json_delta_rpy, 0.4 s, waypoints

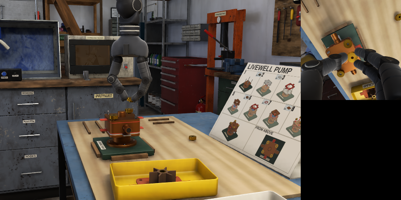R 600 32 175, 1 0 -100, 77 -63 1, 14, tips 0 -19 176, 15 17 178, -15 18 177. Base. Camera 152 -927 331, 47 87 -16, 88 -47 1

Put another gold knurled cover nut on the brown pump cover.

{"arm": {"position": {"x": -58.6, "y": 35.7, "z": -6.4}, "rotation": {"roll": -0.1, "pitch": 0.3, "yaw": 42.4}, "grip": 0.07, "thumb": {"thumb_x": 0.0, "thumb_y": 1.8, "thumb_z": -0.6}, "index": {"index_x": 0.0, "index_y": -0.9, "index_z": -0.8}, "middle": {"middle_x": 0.0, "middle_y": -0.7, "middle_z": -0.4}}}
